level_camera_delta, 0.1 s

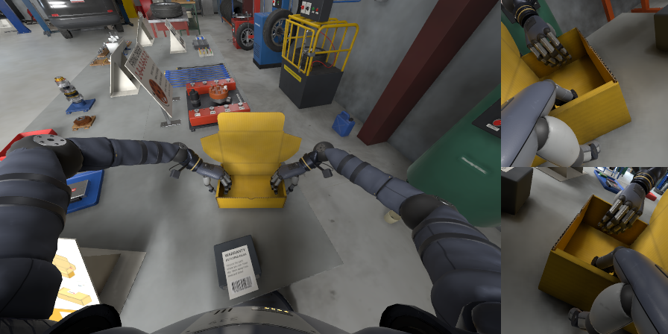R 130 584 376, -17 95 -25, -98 -17 0, 32, tips 15 23 124, 21 70 126, 4 71 125, -13 71 122, -28 73 109. L -125 585 375, 17 95 -24, -98 18 -1, 32, tips 15 -23 124, 21 -70 125, 4 -70 125, -13 -70 121, -27 -73 109. Base. Head 0 49. Camera 1414, 0 76 66, 100 0 0

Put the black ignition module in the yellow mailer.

R500486499507501500501t500500500i500500500m500500500r500500500l500500500 L500494501503500500499t500500500i500500500m500500500r500500500l500500500 B500500500
